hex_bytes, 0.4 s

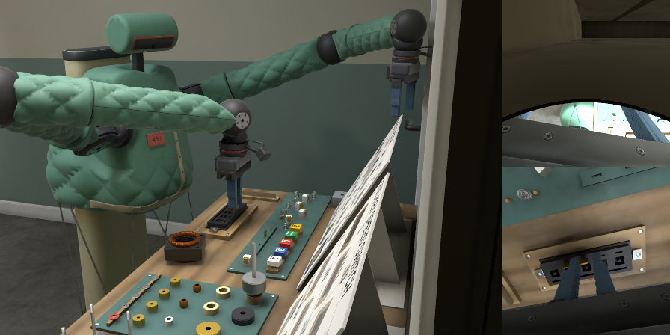R -46 438 1179, 0 100 0, -33 0 -95, 20. L 396 244 1342, 0 100 0, -53 0 -85, 110. Camera 491, 0 29 96, 100 1 0

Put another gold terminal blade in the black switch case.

B20A687C5800800800D0F806801805800800800000
